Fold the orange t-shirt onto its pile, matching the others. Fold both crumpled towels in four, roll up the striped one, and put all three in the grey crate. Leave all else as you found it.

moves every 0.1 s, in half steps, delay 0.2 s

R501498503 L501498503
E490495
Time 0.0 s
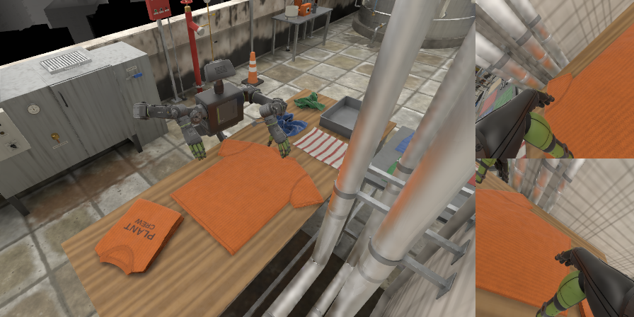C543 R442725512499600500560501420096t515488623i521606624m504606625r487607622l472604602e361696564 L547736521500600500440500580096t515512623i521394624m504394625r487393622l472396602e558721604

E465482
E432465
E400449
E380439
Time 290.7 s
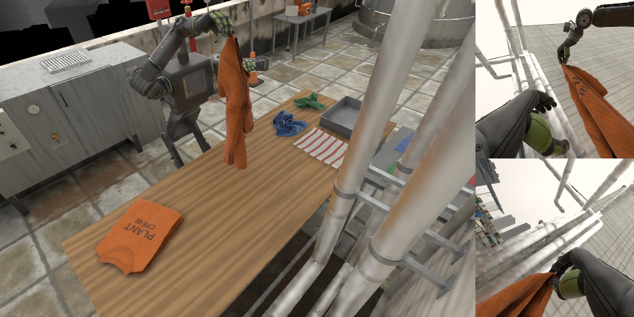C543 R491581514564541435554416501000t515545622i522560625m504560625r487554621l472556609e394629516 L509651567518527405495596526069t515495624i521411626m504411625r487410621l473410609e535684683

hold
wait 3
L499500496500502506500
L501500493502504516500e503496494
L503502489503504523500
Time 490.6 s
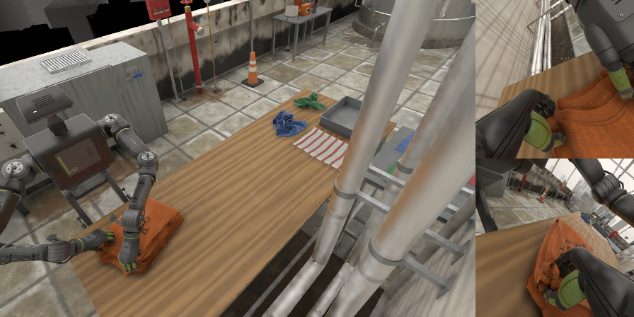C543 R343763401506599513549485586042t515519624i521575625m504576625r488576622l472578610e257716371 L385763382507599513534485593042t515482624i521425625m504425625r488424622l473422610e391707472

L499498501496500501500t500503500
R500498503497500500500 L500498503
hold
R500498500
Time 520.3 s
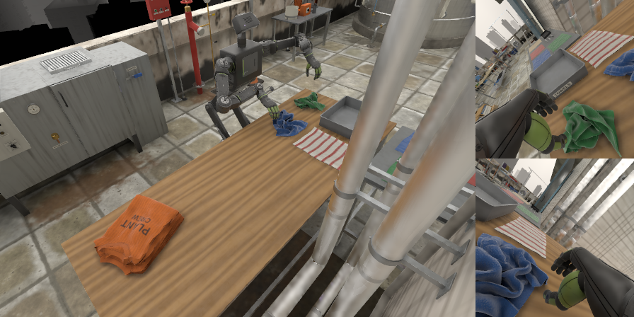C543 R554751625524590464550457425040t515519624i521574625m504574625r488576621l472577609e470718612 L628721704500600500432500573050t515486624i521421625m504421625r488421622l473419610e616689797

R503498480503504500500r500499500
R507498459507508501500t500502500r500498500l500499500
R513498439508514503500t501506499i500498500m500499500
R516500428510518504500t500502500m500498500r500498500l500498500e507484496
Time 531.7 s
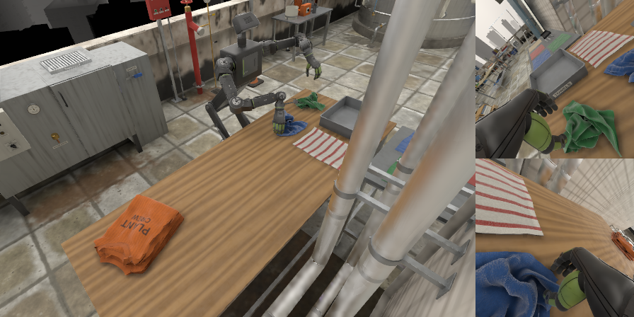C543 R564768609500600500494500400040t515519624i521574626m504575625r487575621l472577609e491724619 L628721704500600500432500573050t515486624i521421625m504421625r488421622l473419610e616689797

Rt500505500i500497500m500498500r500495500l501495500
Rt499500500m500499500r500499500l501499500
Rt500504500i500496500m500499500r500496500l500496500
Rt500499500i500499500m500499500r500499500l500500501
Rt500505499i500496499m500498500r500496500l500496500
Rt500500501i500498500m500499500r500499500l500499500
Rt500501500i500498500r500497500l500497500
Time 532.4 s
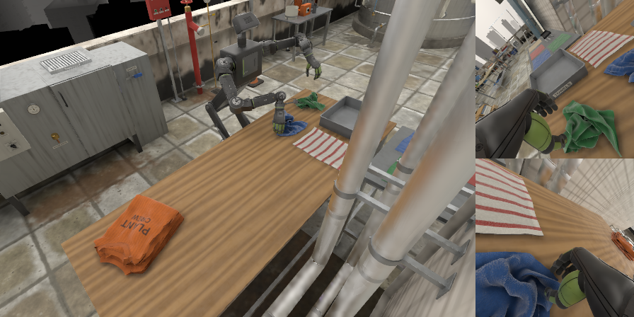C543 R564768609500600500494500400029t515525624i521567625m504571625r487567621l472569609e491724619 L628721704500600500432500573050t515486624i521421625m504421625r488421622l473419610e616689797

Rt501511498i499494499m500497499r500497500l500497500
Rt500501500i500499500m500499500r500501500l500501500
Rt500507499i500496499m500498500r500498500l500498500
Rt499498501i500501501m500496501r500501500l500501500
hold
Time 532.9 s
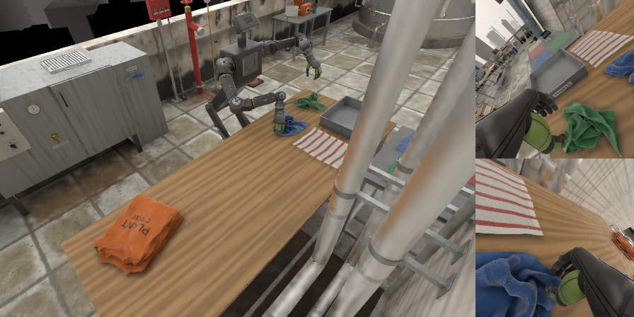C543 R564768609500600500494500400022t516530624i521564625m504570625r487565621l472567609e491724619 L628721704500600500432500573050t515486624i521421625m504421625r488421622l473419610e616689797

Rt500501500i500499500m500499500r500497500l500497500
Rt500501501i500498500m500497500r500498500l500497500
Rt500503499i500497499m500498499r500494500l500494500
Rt501511497i500493498m500495499
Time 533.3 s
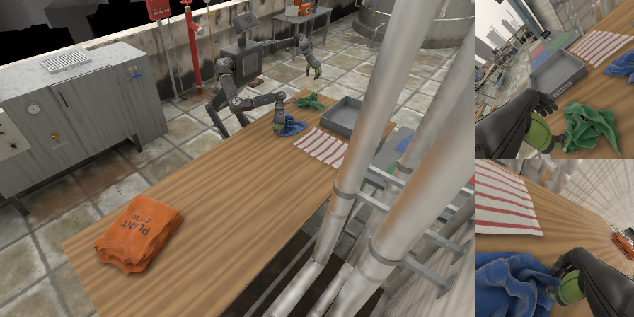C543 R564768609500600500494500400018t515531624i521562625m504566625r487563621l472565609e491724619 L628721704500600500432500573050t515486624i521421625m504421625r488421622l473419610e616689797

Rt502520493i500489496m500494498r500495500l500496500
Rt502518494i500490497
Rt502520491i499489496m500494498
Rt502520490i499487495r500499500l501498500
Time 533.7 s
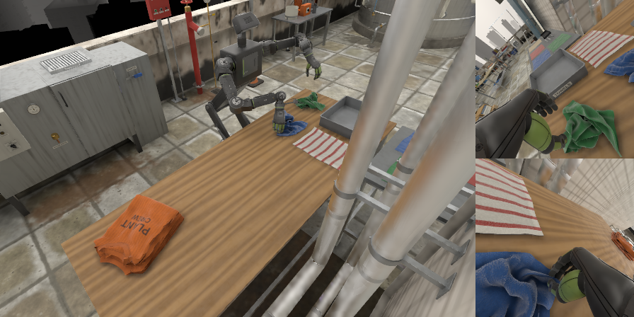C543 R564768609500600500494500400003t516541622i521557624m504560624r487557621l472560609e491724619 L628721704500600500432500573050t515486624i521421625m504421625r488421622l473419610e616689797

Rt502521490i499486495m501495498r500498500
Rm501495498l500498500
Ri499485495m500494498r500498500l500498500
Rt502522489m500494498r500498500
Ri499484494m500494498l500498500
Rt503523489
Rm500494498r500499500
Ri499484494l500499500
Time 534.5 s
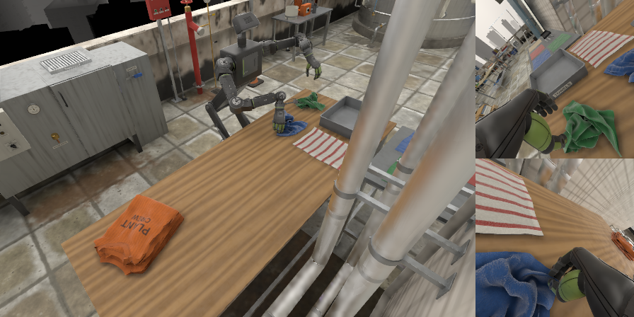C543 R564768609500600500494500400001t516541622i521557625m504557624r487553622l472555609e491724619 L628721704500600500432500573050t515486624i521421625m504421625r488421622l473419610e616689797

Rt503524489m501493498r500499500
Ri499483494r500499500
Rt503525488i499483493r500499500l500499500
R499486501t503526488i499482493m500492497r500498500l500498500
R501470504e506482494
R503450509
R504434513t503527487i500481492r500499500
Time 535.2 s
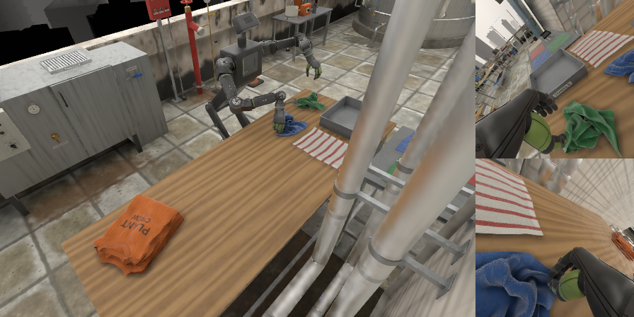C543 R564766609500600500494500400001t515541623i519557626m504556625r487551622l472553609e491722618 L628721704500600500432500573050t515486624i521421625m504421625r488421622l473419610e616689797

R506424514499498499500l500499500e518458490
R504420516496494499500t504527487m501492496e516438485
R504420516493488499500e507426482
R504422516489484497500e504424484
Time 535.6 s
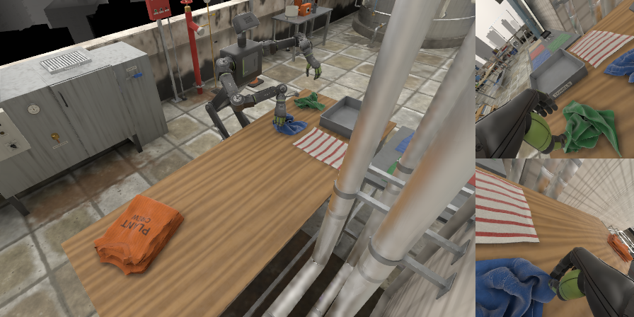C543 R566754611500600499494499400000t513541623i516557625m504556625r487550622l472552609e494717617 L628721704500600500432500573050t515486624i521421625m504421625r488421622l473419610e616689797

R503422517486482497500e502420487
R504422518487482498500e504418493
R504422518489482497500e500418497 Le501502499
R504422518487480496500e499418501
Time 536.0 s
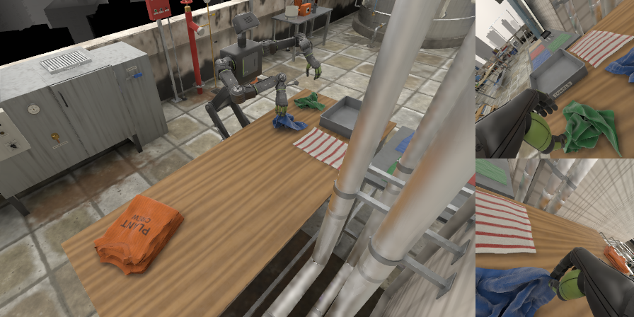C543 R567735615503599489507489401000t514541623i516557626m504556625r487550622l472552609e495695613 L628721704500600500432500573050t515486624i521421625m504421625r488421622l473419610e616689797

R503424520486480497500e493416504
R503422520486482497500e491416508
R503420520487482496500e489414514
R501422518489482497500e483416517
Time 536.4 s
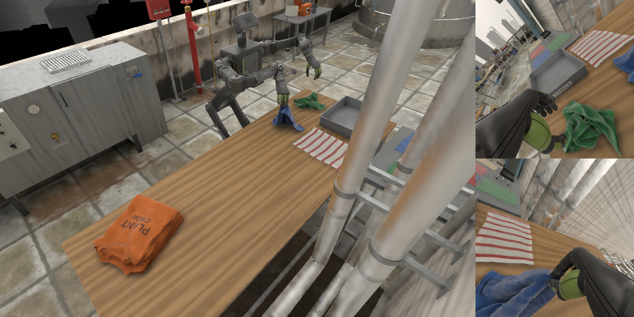C543 R569719619507598480521479405000t514541623i516557626m504556625r487550622l472552609e494677614 L628721704500600500432500573050t515486624i521421625m504421625r488421622l473419610e616689797

R500424517489482497500e481432515
R500422517487480496500e483454511
R498422516486480497500e483466508
R497422514486482497500e482466510
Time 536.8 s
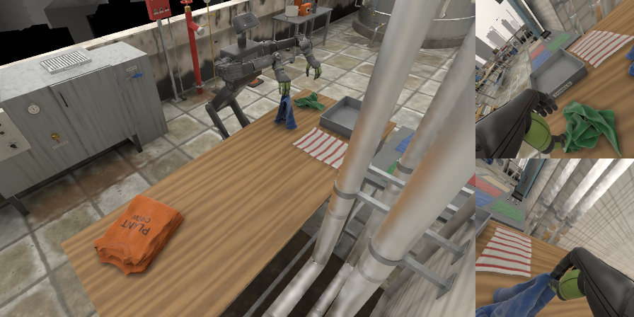C543 R570702623513595472534469411000t514541623i516557626m504556625r487550622l472552609e490662617 L628721704500600500432500573050t515486624i521421625m504421625r488421622l473419610e616689797

R497424514486482494500
R497422514485482493500
R494422514483484494500
R494424514483484494500
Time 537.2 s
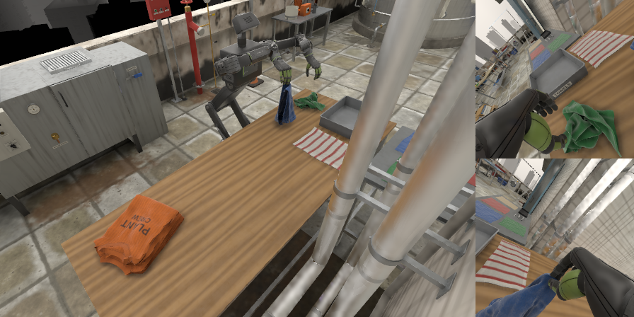C543 R570685626520591464545459421000t514542623i516557626m504556625r487550622l472552609e485655619 L628721704500600500432500573050t515486624i521421625m504421625r488421622l473419610e616689797

R494424514485484493500e476472510
R493424513483484491500e474474511
R493422513483484491500e476478510
R493424513483484491500e479482507
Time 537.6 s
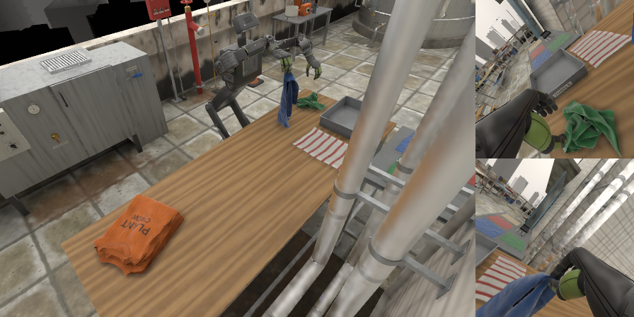C543 R570668628529585456551447432000t514542623i516557626m504556625r487550622l472552609e481649621 L628721704500600500432500573050t515486624i521421625m504421625r488421622l473419610e616689797

R491422511483484491500e479484507
R491424511485484493500e482492504
R491424511485484493500e484496501
R491422508483484491500
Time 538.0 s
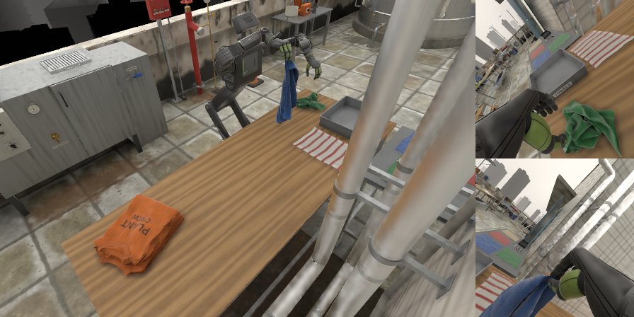C543 R569654631538578450555437445000t514542623i516558626m504556625r487550622l472552609e477646622 L628721704500600500432500573050t515486624i521421625m504421625r488421622l473419610e616689797

R490422510482484493500
R490424510483484491500
R491436508486486491500
R491452506489490494500
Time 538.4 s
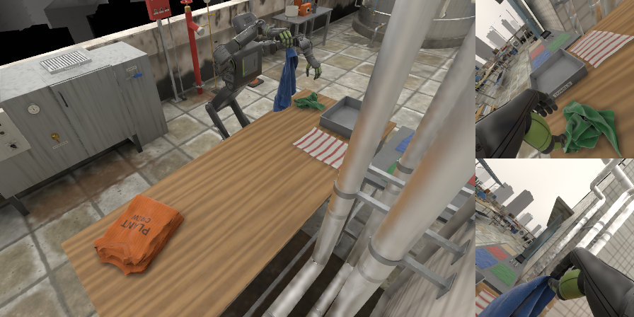C543 R569635633550568446557427462000t515542623i516558626m504556625r487550622l472552609e473645623 L628721704500600500432500573050t515486624i521421625m504421625r488421622l473419610e616689797

R494470503494494497500
hold
hold
R496498501
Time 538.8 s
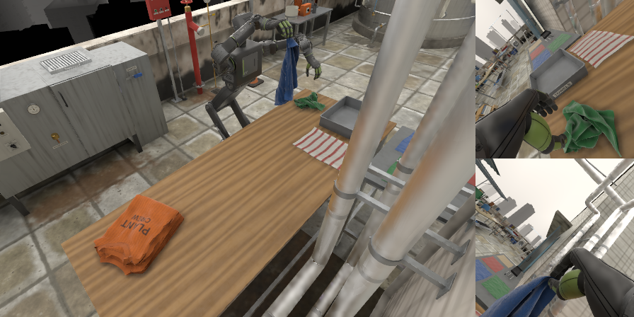C543 R568626634555562445557423471000t515542623i516558626m504556625r487550622l472552609e471644623 L628721704500600500432500573050t515486624i521421625m504421625r488421622l473419610e616689797

hold
hold
R493498501
hold
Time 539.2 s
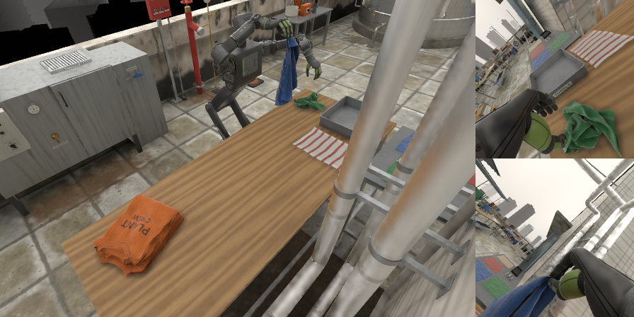C543 R568626634555562445557423471000t515542623i516558626m504556625r487550622l472552609e471644623 L628721704500600500432500573050t515486624i521421625m504421625r488421622l473419610e616689797

hold
hold
hold
R497492500e494490503 L497492500e500490500
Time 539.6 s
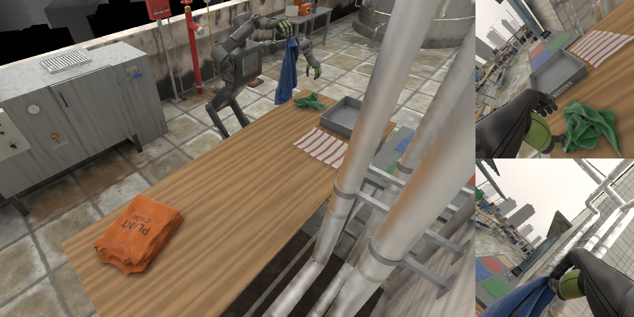C543 R568626634555562445557423470000t515542623i516558626m504556625r487550622l472552609e471644623 L628721704500600500432500573050t515486624i521421625m504421625r488421622l473419610e616689797

R496478501e494476503 L497478500e500476500
R496462501e499464501 L497460500e500464500
R496452501e501458501 L497450500e501458499
R497450500e501458501 L497448500e501456499
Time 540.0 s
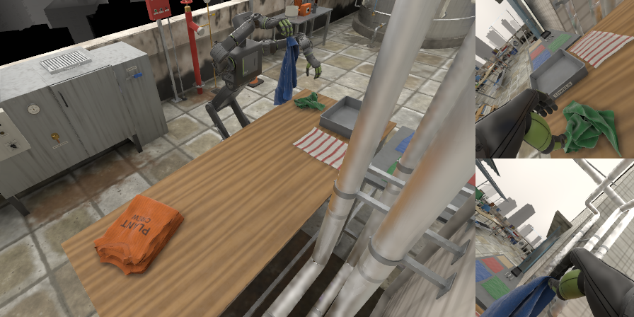C543 R568624634555562445557423470000t515542623i516558626m504556625r487550622l472552609e470642624 L628719704500600500432500573050t515486624i521421625m504421625r488421622l473419610e616687797

R497454500e500460500 L497454500e501460499
R496460501e500462500 L497460500e500462500
R494462500e499464499 L497460500e500462500
R494462500e500464497 L496462501e500462500
